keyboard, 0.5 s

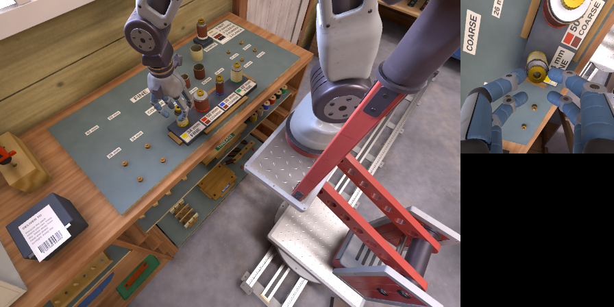R -163 507 436, 0 100 0, 96 0 -29, 27, tips 18 -21 147, 18 22 147, -18 22 146, -18 -22 146. Base. Camera 1444, 1 87 49, 100 -1 0

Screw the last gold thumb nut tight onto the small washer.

> a7 f1 w4 e28 x22 thumb 0 8 -3 index 0 -9 -3 middle 0 -9 -2 ring 0 9 -2
